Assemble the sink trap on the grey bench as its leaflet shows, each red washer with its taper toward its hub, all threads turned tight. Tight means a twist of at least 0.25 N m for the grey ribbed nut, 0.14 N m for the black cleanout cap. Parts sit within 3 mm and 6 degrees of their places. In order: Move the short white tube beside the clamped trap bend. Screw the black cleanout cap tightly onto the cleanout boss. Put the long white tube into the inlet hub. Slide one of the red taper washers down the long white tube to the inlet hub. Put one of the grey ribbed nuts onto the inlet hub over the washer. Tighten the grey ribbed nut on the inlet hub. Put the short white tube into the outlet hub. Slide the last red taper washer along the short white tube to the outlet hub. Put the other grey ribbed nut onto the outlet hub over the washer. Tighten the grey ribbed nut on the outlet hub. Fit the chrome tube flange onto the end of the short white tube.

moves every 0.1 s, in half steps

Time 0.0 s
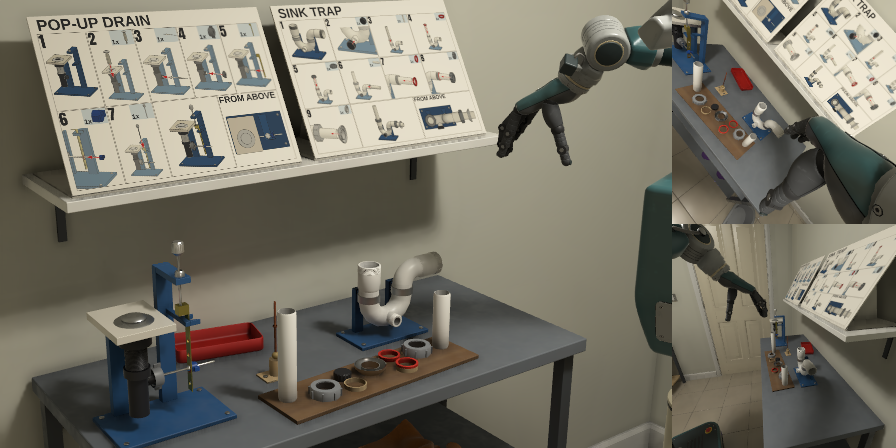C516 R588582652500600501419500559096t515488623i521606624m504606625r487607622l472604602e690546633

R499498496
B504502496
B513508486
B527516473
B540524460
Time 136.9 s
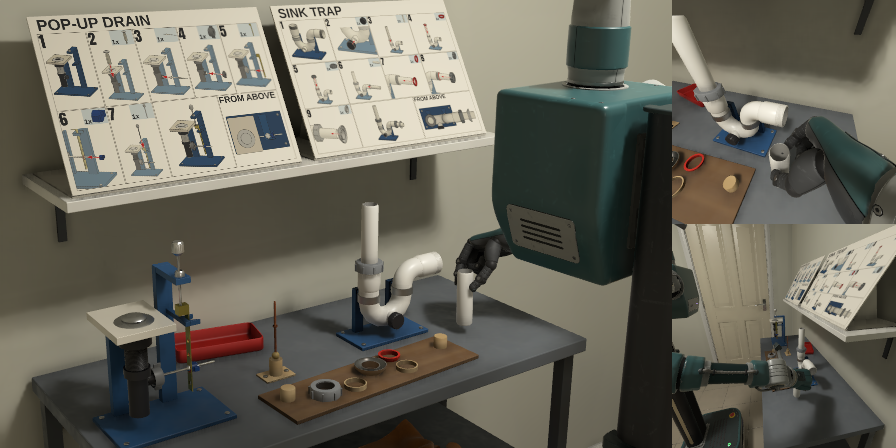C516 R568654693453582468443500582016t515525624i515567625m506545563r490541557l478541552e662587636

R510456510475514509500i501492498
R513482516458524514500t501508499i501493499r500502499
R518502517447532519500t501507499
R518508517445534519500m500500501
R519512513443534522500e488520500
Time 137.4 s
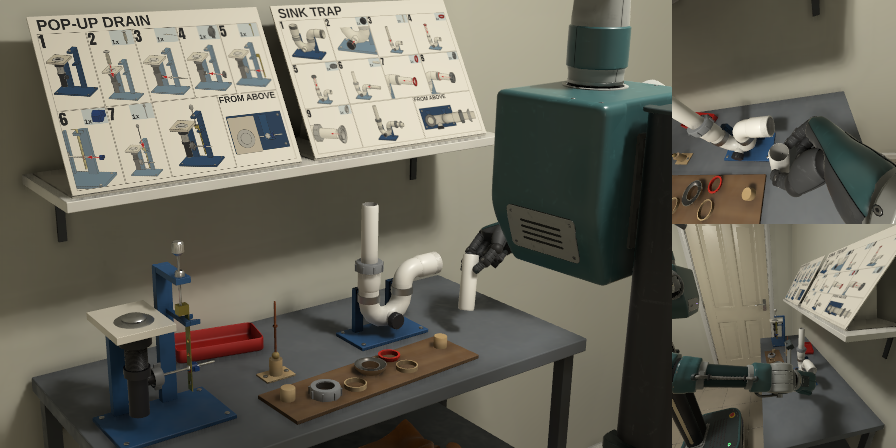C516 R571648697438564455458520588017t515525624i515567625m506545562r490543556l478542551e662587636

R519514513443534522500r500500501e487520498
R517512513445536519500
R517512513445536519500i501493498m500499501l501500501
R518512511443534520500
R516514509443534520500
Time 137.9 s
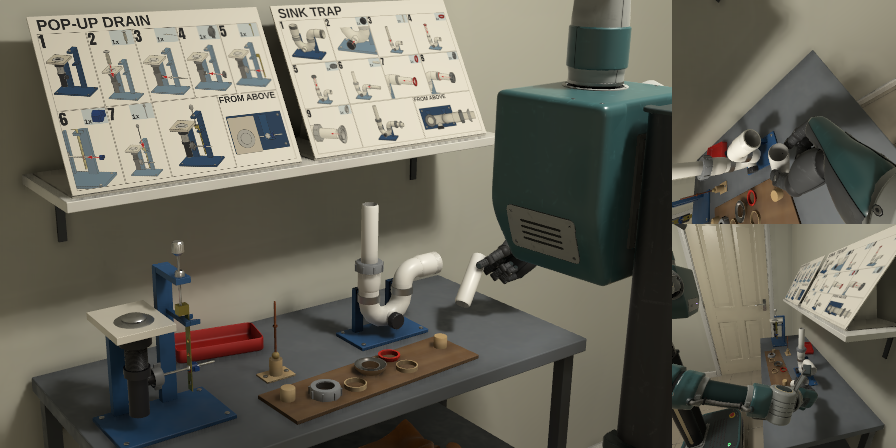C516 R575650701415527456477557579016t515525624i515567625m506545564r490543557l478542551e659592635

R516512509445534519500e489532488
R516512509445534519500e490542480
R521514512445534521500e487544478
R521514514445534519500e484540483
R522514518453530518500e481536485
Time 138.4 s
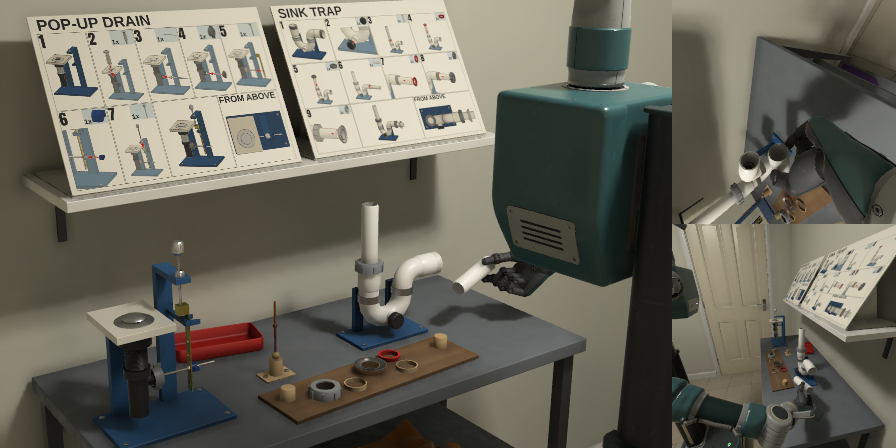C516 R579653705403493478483586549016t515525624i515567625m506544564r490543557l479542552e657601631

R520512516462524514500e480528492
R515510511475516509500
R509504506487510505500
R504500501495504503500
hold
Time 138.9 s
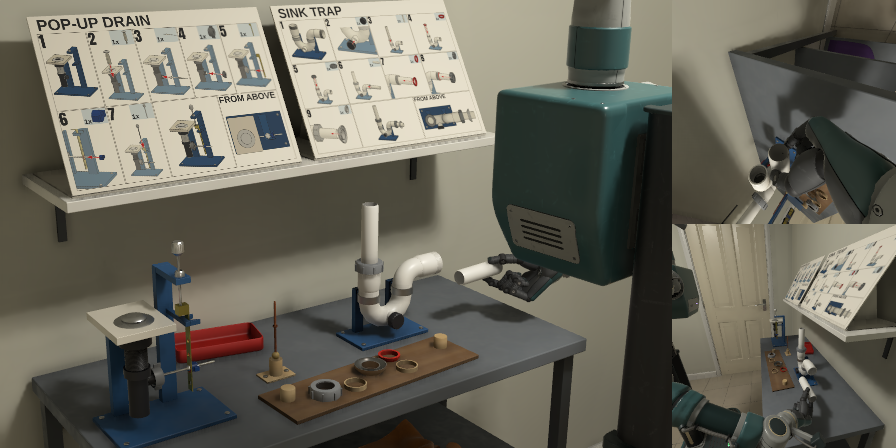C516 R583655709402480498481594528016t515525624i515567625m506544564r490543557l479542552e655604629

hold
hold
R481486518500502498500t500511498i502489498r499499500
R463474538500504498500t500515496i502485496
R456470547500504500500t501515496m500501499r500500499
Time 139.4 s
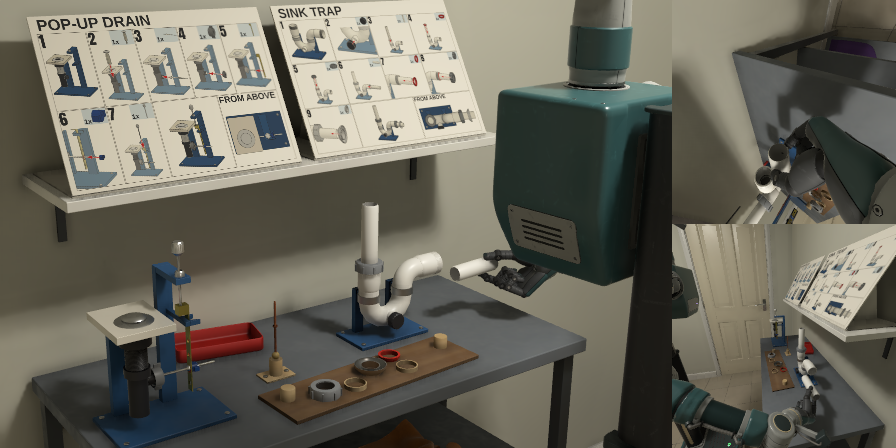C516 R580652713402481499481594528015t515526624i515567625m506544564r490543557l479542552e652604632

R465476538500504500500t502516496i502484496l500500499
R475484517
R483492497i503483495
R487498486
R485496485
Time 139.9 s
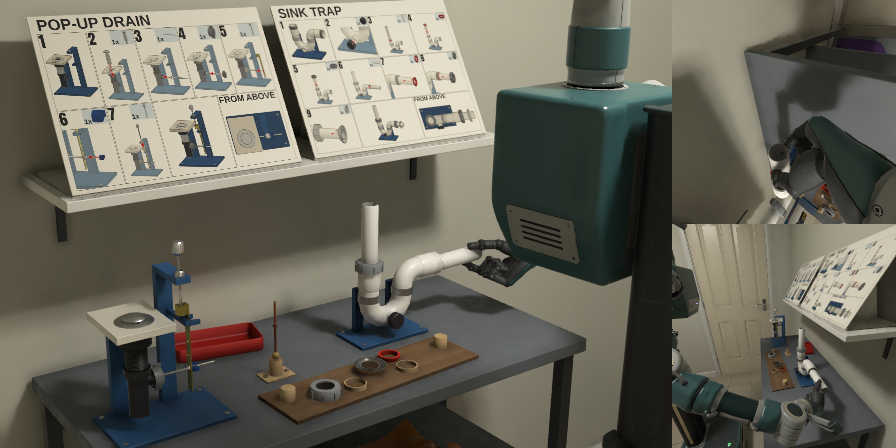C516 R573650718402480501481594528015t515526624i516567625m506545563r490543556l478542551e647604635

R480496484
R476498480
R473500477
R473498477
R476496480
